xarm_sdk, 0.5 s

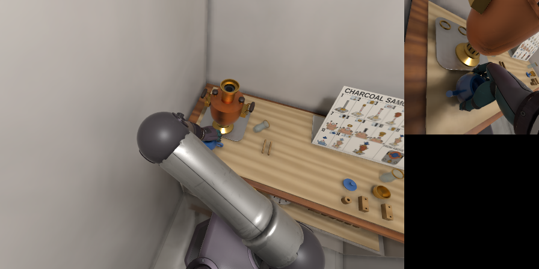R 434 314 51, 0 0 -100, 81 -59 0, 82, tips 16 -2 125, 21 94 126, 4 97 125, -13 94 121, -28 93 108. Base. Camera 5 180 857, 48 18 -86, 35 -94 0
arm.set_servo_cartesian([434.2, 313.9, 51.5, -179.9, -0.2, 54.0])
arm.set_gripper_position(724)
arm.move_thumb(15.9, -1.6, 125.1)
arm.move_index(21.4, 93.7, 125.7)
arm.move_middle(3.9, 96.6, 125.3)
arm.move_ring(-12.8, 94.0, 121.3)
arm.move_little(-27.7, 93.3, 107.7)
base.move(0.0, 0.0, 0.0)

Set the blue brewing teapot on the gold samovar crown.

arm.set_servo_cartesian([434.6, 313.7, 65.6, -179.9, -0.2, 53.9])
arm.set_gripper_position(585)
arm.move_thumb(15.9, 31.8, 124.2)
arm.move_index(20.0, 76.8, 126.5)
arm.move_middle(3.8, 87.5, 125.3)
arm.move_ring(-12.3, 88.8, 121.9)
arm.move_little(-27.5, 92.3, 107.9)
base.move(0.0, -0.1, 0.0)
